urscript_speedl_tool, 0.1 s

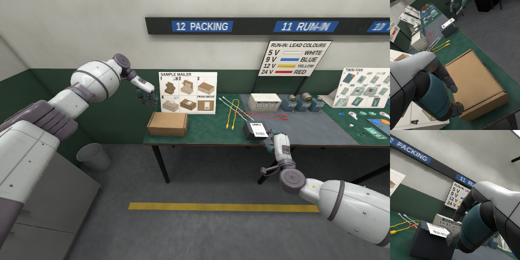R 391 533 460, 3 55 83, 21 -82 53, 16, tips 21 33 153, 23 84 155, 8 54 93. L -280 473 683, -1 100 -1, -100 -1 6, 13, tips 22 -34 154, 23 -81 155, 8 -54 93. Base. Head 0 46. Camera 647, 0 72 70, 100 0 0

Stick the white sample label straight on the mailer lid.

speedl(in_tool([0.001, -0.020, 0.100, 0.00, 0.00, 0.00]), a=5) # right
rq_move(220) # right
set_thumb([0.000, 0.000, 0.000]) # right
set_index([0.000, 0.000, 0.000]) # right
set_middle([0.000, 0.000, 0.000]) # right
speedl(in_tool([0.000, 0.000, 0.000, 0.00, 0.00, 0.00]), a=5) # left
rq_move(227) # left
set_thumb([0.000, 0.000, 0.000]) # left
set_index([0.000, 0.000, 0.000]) # left
set_middle([0.000, 0.000, 0.000]) # left
set_base([0.000, 0.000, 0.00])
set_head([0.00, 0.00])
